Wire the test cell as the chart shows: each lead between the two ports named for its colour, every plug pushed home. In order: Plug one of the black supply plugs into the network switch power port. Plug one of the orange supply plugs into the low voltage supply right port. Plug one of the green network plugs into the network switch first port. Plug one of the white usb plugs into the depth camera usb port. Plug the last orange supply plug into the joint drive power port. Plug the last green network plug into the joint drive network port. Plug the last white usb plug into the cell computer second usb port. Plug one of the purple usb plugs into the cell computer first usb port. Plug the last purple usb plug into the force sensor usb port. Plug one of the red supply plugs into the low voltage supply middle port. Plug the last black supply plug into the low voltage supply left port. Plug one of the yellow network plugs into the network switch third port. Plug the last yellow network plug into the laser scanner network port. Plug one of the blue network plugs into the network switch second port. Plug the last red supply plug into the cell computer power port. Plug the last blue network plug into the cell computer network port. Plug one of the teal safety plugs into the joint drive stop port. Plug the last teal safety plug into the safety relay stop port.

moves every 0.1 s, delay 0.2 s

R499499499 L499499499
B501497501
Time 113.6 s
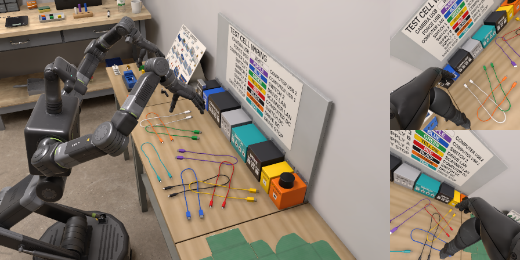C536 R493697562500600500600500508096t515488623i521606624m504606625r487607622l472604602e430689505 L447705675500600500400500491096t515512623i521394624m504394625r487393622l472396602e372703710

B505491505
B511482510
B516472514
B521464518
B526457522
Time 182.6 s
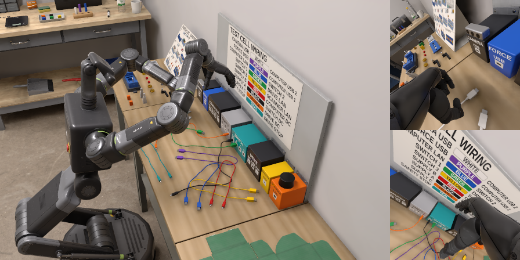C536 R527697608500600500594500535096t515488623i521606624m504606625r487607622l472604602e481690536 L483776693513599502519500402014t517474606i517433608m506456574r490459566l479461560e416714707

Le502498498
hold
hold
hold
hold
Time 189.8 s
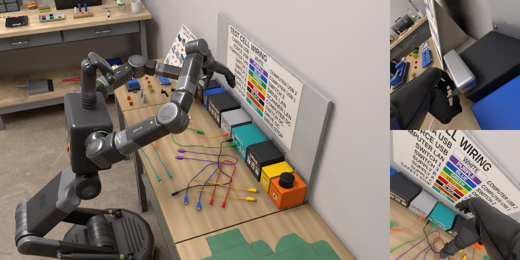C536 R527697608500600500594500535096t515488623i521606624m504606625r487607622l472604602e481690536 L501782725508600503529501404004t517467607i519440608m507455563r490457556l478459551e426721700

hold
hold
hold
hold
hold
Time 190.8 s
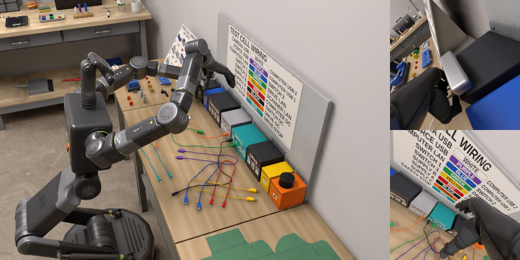C536 R527697608500600500594500535096t515488623i521606624m504606625r487607622l472604602e481690536 L502782725507600504530501405004t517467607i518440608m507455563r490457556l478459551e428722699

L509497501
L508497501
L507498501
hold
hold
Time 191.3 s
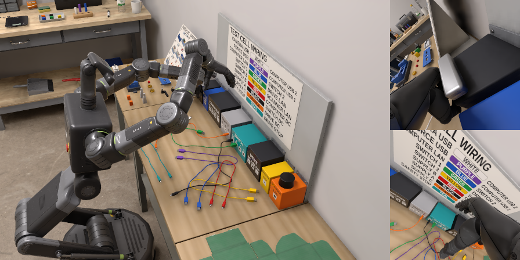C536 R527697608500600500594500535096t515488623i521606624m504606625r487607622l472604602e481690536 L504782726507600504534501406004t516467606i518440609m507455563r490457556l478459551e431723696

L503497500
hold
hold
hold
hold
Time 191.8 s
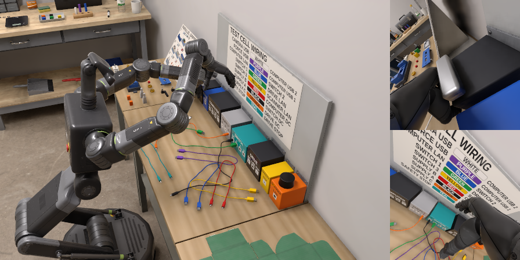C536 R527697608500600500594500535096t515488623i521606624m504606625r487607622l472604602e481690536 L505782726507600504534501406004t517467606i518440609m507455563r490457556l478459551e431723695

Lt505481488i504520486
L501498500t505485491i504516489l500499499
L500499500501500496500t504488493i502514491
L499499500503500492500t504490495i503512493
L499498500505500487500t502492496i500511494r500499500e483494516
L501498498506501483500t501493497i496511493
L499498498507501481500i499509494
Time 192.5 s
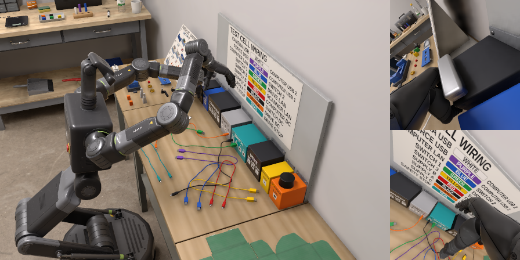C536 R527697608500600500594500535096t515488623i521606624m504606625r487607622l472604602e481690536 L504782727514599506535501406004t519467606i523441609m507455563r490457556l478458550e427722699

L498499499506501480500t502494497i501507496
L499499499505501484500
L499499499504500488500
Lt501494497i501506496
hold
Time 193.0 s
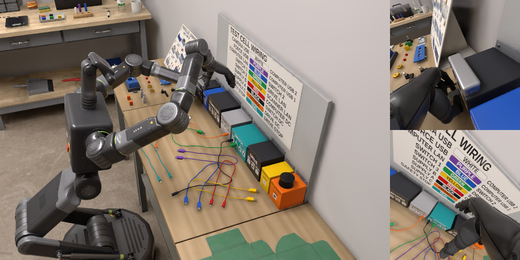C536 R527697608500600500594500535096t515488623i521606624m504606625r487607622l472604602e481690536 L506782727541590516534501406004t520468607i518441608m507455563r490457556l478458550e418722707

Lt500495497
Li501506497
hold
L498498499t500489495i502511494m500500501r500501501l501501501
L496498498t501482490i504517489m500500502
L493498497t502478487i505520486m500500501e497495501
L489498496t501477486i505521485
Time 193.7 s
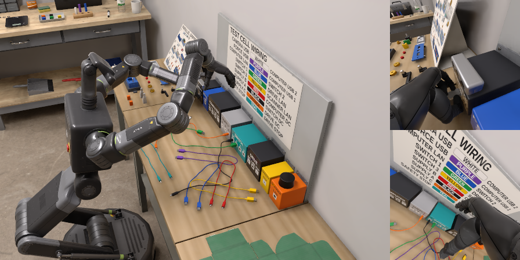C536 R527697608500600500594500535096t515488623i521606624m504606625r487607622l472604602e481690536 L506782727544588517534501406004t520467607i518441608m507455563r490457557l478458551e417722707

L486498495499500502500m500500499r500499499
L485498494498501506500
L488497495497502510500
L491498496496503515500
L494499497495503516500
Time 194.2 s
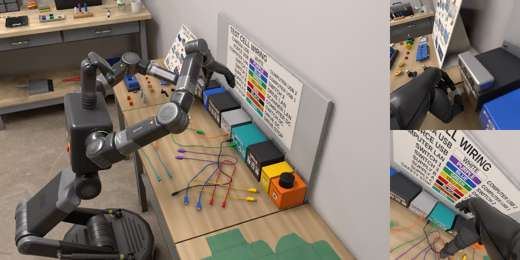C536 R526696608500600500594500535096t515488623i521606624m504606625r487607622l472604602e481689536 L500782725538591514533501405004t522467607i518441608m507455563r490457556l478459551e415720709

L495498497496502513500
L496498498498501509500
L497498498499501504500
hold
L499499499500500500500
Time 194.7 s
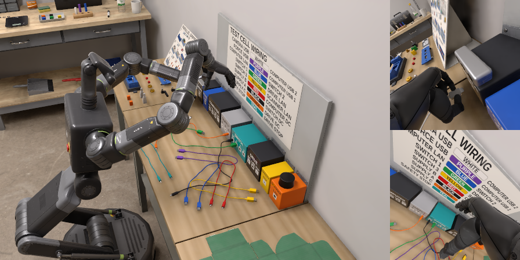C536 R527697608500600500594500535096t515488623i521606624m504606625r487607622l472604602e481689536 L498782724521597508529502404004t522467607i518441608m507455563r490457556l478459551e418719706

hold
hold
L502498500500498501500
L505498502499496503500t498477485i505522485
L509498503499493504500
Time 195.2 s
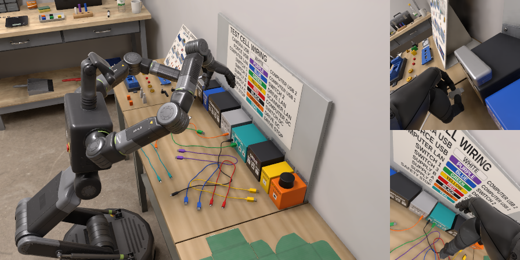C536 R527697608500600500594500535096t515488623i521606624m504606625r487607622l472604602e481689536 L498782724520598508530502405004t522467607i518441608m507455563r490457556l478459551e419719706

L512498504499492505500
L511498503499494504500
L508498502
L505498501500499500500
L503497501
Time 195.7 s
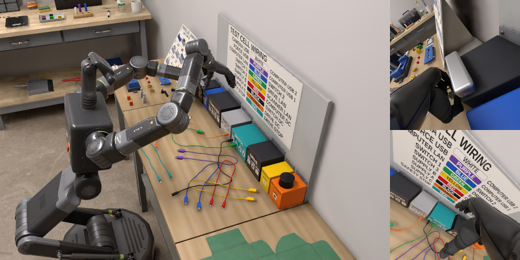C536 R527697608500600500594500535096t515488623i521606624m504606625r487607622l472604602e481690536 L503782726513599508539502408004t520467607i518441609m507455563r490457556l478459551e428721699

hold
hold
hold
hold
L502499499500499500500
L503499499500497500500
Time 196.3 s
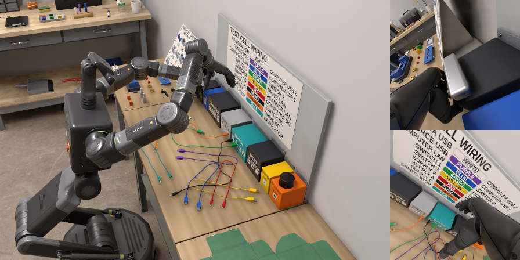C536 R527697608500600500594500535096t515488623i521606624m504606625r487607622l472604602e481689536 L503782726513599508539502408004t518467607i518441609m507455563r490457556l478459551e429722698

L506499500500496500500
L507499500500496500500
L508499500i506523482
L507499500
L506499501
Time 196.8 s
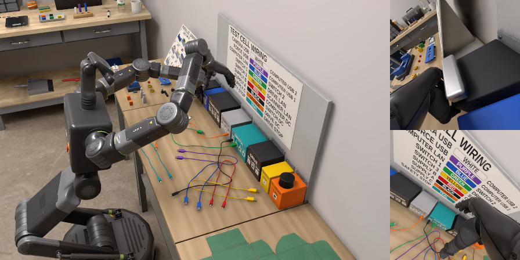C536 R526696608500600500594500535096t515488623i521606624m504606625r487607622l472604602e481690536 L505782727512599508544502410003t514466607i518440609m507455563r490457556l478459551e432723694

L504500501
L503500501
hold
L503500501
hold
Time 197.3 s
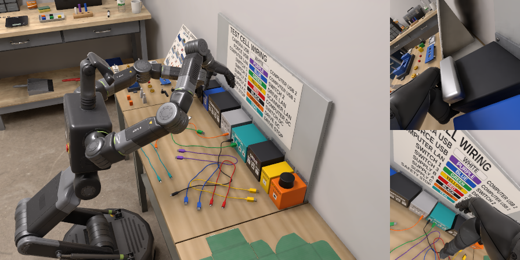C536 R526696608500600500594500535096t515488623i521606624m504606625r487607622l472604602e481690536 L506781727512599508544502410003t512466607i518440609m507455563r490457556l478459551e433724693

hold
hold
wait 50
L502500500500500500500
hold
L501499500
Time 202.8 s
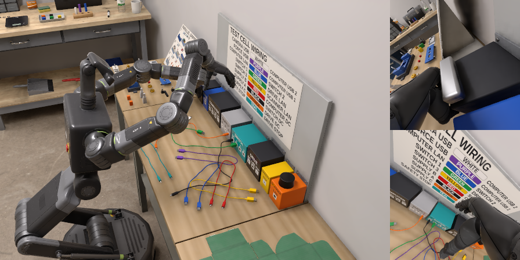C536 R527697608500600500594500535096t515488623i521606624m504606625r487607622l472604602e481690536 L506781727513599509544502410003t512466606i518440609m507455563r490457556l478459551e433724693

Li506523483
L500499500t507483491i504517488m500501502r500501502l500500501
Lt506495497i501504495m500500506r500501503l501502505
Lt505505501i500495498m500501510r500502508
Lt504506500i499493498m500501509r500502508l501502506
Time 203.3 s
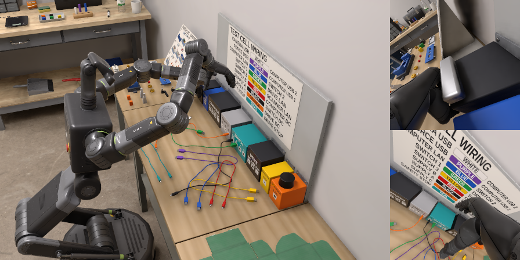C536 R527697608500600500594500535096t515488623i521606624m504606625r487607622l472604602e481690536 L506781727513599508544502410003t513466607i518440609m507456565r490458558l478459553e433723694

Lt503507501i499493500m500501504
L500498500500499501500t502506500i499497500m500500502l500500503
Lr500500501
Lt502502500
L499495499t502500500
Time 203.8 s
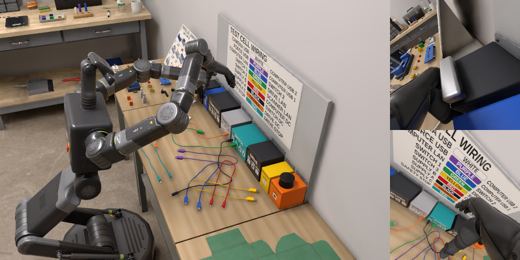C536 R527697608500600500594500535096t515488623i521606624m504606625r487607622l472604602e481690536 L506782727513599509544502410014t517475607i517433607m507457574r490460566l479461559e432723694

L497491499
L493485497t501499500e496489502
L487482495t500499500
L477482492500500500500t499498500
L469483489500500499500
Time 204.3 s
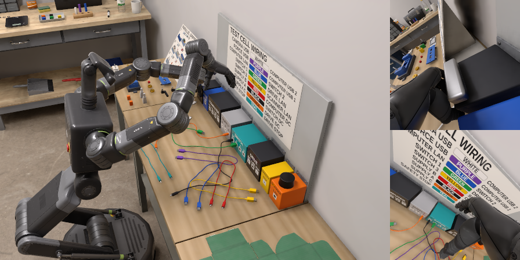C536 R527697608500600500594500535096t515488623i521606624m504606625r487607622l472604602e481690536 L504777726513599509544502410014t519474607i517433607m507457574r490460566l479461560e430719696

L464484487500500498500
L461485486500500497500e467486523
L460486485
L462487485499500498500
L470489488499500498500
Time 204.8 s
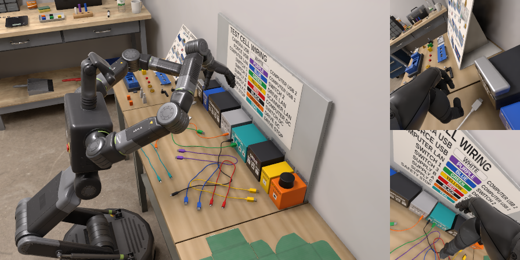C536 R527696608500600500594500535096t515488623i521606624m504606625r487607622l472604602e481689536 L487770720517598510544502410013t518473607i517433607m507457574r490460566l479461560e414712708

L479492492
L488495495500499500500
hold
L499499499
hold
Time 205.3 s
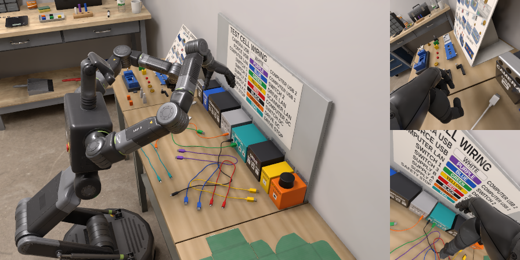C536 R527697608500600500594500535096t515488623i521606624m504606625r487607622l472604602e481690536 L478767717519598510545500411013t518473607i517433607m507457574r490460566l479461560e406711712

hold
L504502498501497498500t500501500i500500501
L510505496502493497500
L518510493503488495500
L523513491504485494500e532507482
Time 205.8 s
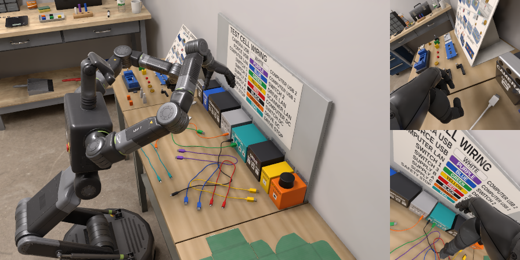C536 R527697608500600500594500535096t515488623i521606624m504606625r487607622l472604602e481689536 L480768717520597511549500413013t518473607i517433608m507457574r490460566l479461560e409712711

L526516490505482493500e535509478
L526515491506482493500
L521513492505485494500
L515509495504490496500
L507504497502495498500
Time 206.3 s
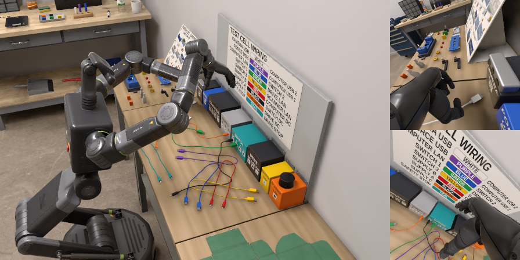C536 R527697608500600500594500535096t515488623i521606624m504606625r487607622l472604602e481690536 L492776713525594525571500429014t518474607i517433608m507457574r490460566l479461560e424717701

hold
hold
hold
hold
L500499502498500501500
L501499506495500504500
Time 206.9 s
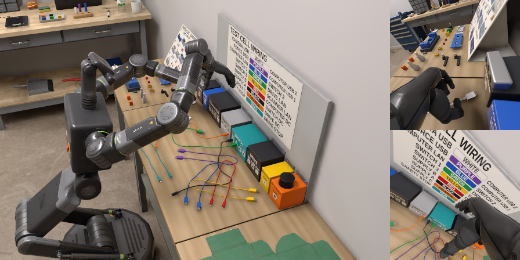C536 R527697608500600500594500535096t515488623i521606624m504606625r487607622l472604602e481690536 L494777713525593528574500432014t518474607i517433608m507457574r490460566l479461560e427718699

L504500511491500508500
L505500515489501510500
L506502515489501510500
L504505513490501509500
L503511507494500506500
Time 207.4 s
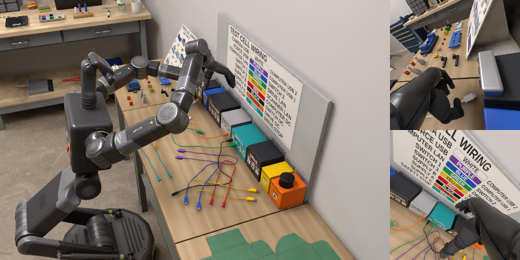C536 R527697608500600500594500535096t515488623i521606624m504606625r487607622l472604602e481690536 L496778718513598514573500432014t518474607i517433608m507457574r490460566l479461560e431720695

L501516503497500503500
L500519500
L500517499
L502513496
L505509494
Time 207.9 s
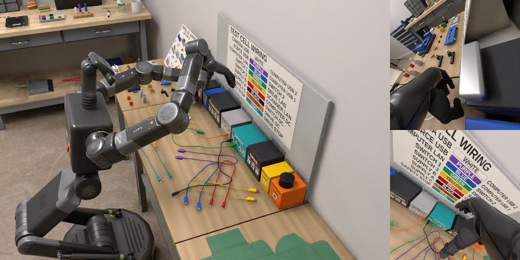C536 R527697608500600500594500535096t515488623i521606624m504606625r487607622l472604602e481690536 L497786720507599507573500432014t518474607i517433608m507457574r490460566l479461560e435726692

L505508494
L503508495
L500507498
L499505499
hold
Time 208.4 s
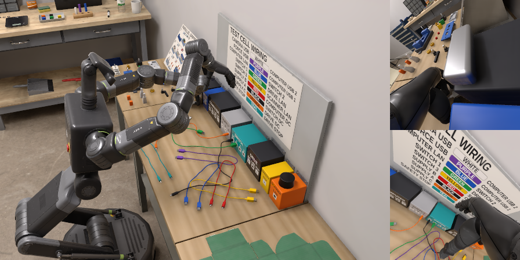C536 R527697608500600500594500535096t515488623i521606624m504606625r487607622l472604602e481690536 L499791718507599508573500432014t518474607i517433608m507457574r490460566l479461560e437729689

hold
Lt500497500i501503500
Lt500495500i501505500
Li501505500
Lt500497500i500505500
Lt500498500i500505500
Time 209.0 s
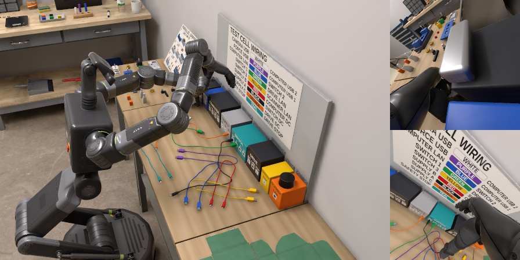C536 R527697608500600500594500535096t515488623i521606624m504606625r487607622l472604602e481690536 L499792718507599508573500432008t518470607i518438608m507457574r490460566l479461560e437730689

Lt500498500i500505500
Lt500498498i501504498
Lt501489494i502511493m500500497r500500498l500500498
Lt502481488i504518487r500500497
Lt502480488i504519486m500500497l501500497
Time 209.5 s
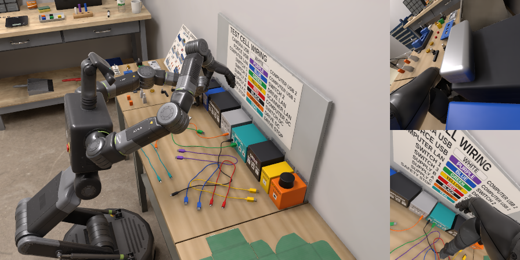C536 R527697608500600500594500535096t515488623i521606624m504606625r487607622l472604602e481690536 L499792718507599508573500432004t518468606i518441608m507457574r490460566l479461559e437730689

Lt502478487i505522485m500500497r500500497
L499498500m500500497r500500497l501499497
L498496500m500500497
L498491499t502478486m500500497r500500497l500500498
L497485499i505522484m500500497l500500498e499488500
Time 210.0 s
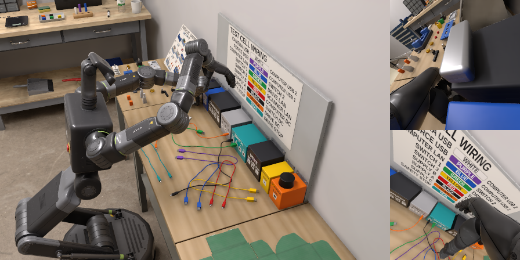C536 R527697608500600500594500535096t515488623i521606624m504606625r487607622l472604602e481690536 L499791718507599508573500432004t518467607i518441609m507456568r490460561l479460555e437730689

L496477498m500500497r500499497l500500498e497486502
L494472498e496484504
L494475498m500499498r499499498l500499498
L495482498
L497490499
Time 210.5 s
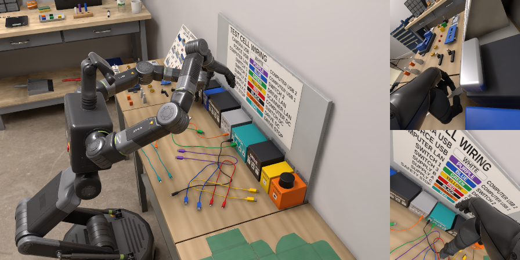C536 R527697608500600500594500535096t515488623i521606624m504606625r487607622l472604602e481689536 L498781717507599508573500432004t518467607i518441609m507456564r490459557l479460552e435723691

Lm500499499r500499499l500499499
hold
hold
L496498500501504499500
L492497500502508499500
L487495502503514498500
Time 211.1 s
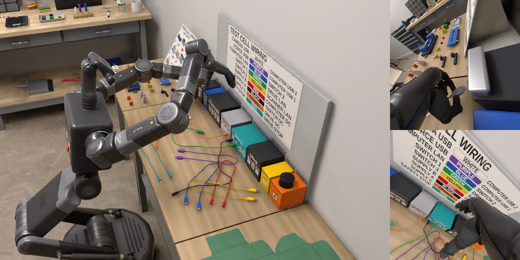C536 R527697608500600500594500535096t515488623i521606624m504606625r487607622l472604602e481689536 L497779717507599508573500432004t518467607i518441609m507455563r490458556l478458551e433721692

L484495502503518497500
L482494503503520496500
L482494502503520496500
L483495502503519497500
L487497503502518497500e472492517
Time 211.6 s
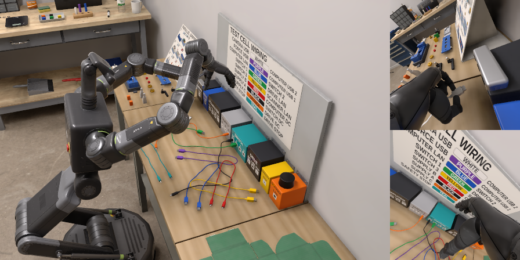C536 R527697608500600500594500535096t515488623i521606624m504606625r487607622l472604602e481689536 L491777719515598510552501415004t518467607i518441609m507455563r490458556l478458551e419717705

L498500505501513498500e485498509
L511504507501508498500e501502500
L521509508
L525511508
L521508507
